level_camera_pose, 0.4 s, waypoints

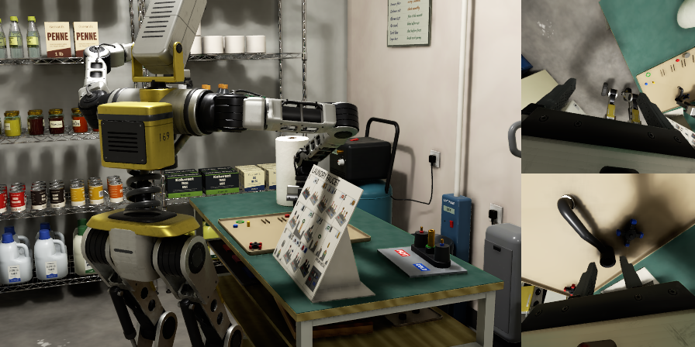R 125 526 1845, -7 97 -23, 96 0 -28, 41. L -312 172 2227, 0 100 0, 91 0 -41, 110. Base. Camera 581, 0 19 98, 100 2 0
R531632711493597477596500472041 L422543807500600500591500459110 B500500500

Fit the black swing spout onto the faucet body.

R531640711
